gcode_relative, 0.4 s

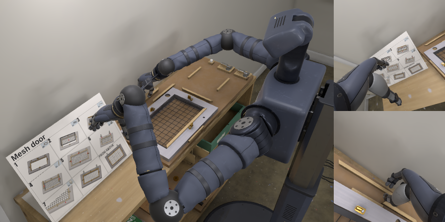R 666 -71 944, 4 0 -100, 100 -7 4, 22, tips 15 28 124, 24 65 125, 6 65 125, -10 40 66, -21 39 60. L 482 374 1169, 0 0 -100, -100 0 0, 96, tips 15 12 123, 21 -106 124, 4 -106 125, -13 -107 122, -28 -104 102. Base. Camera -81 951 1954, 39 -64 -66, -85 -52 0

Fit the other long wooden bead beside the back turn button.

T1 G91 G1 X9.1 Y-0.8 Z-13.0 A0.0 B0.0 C0.0 S22.2
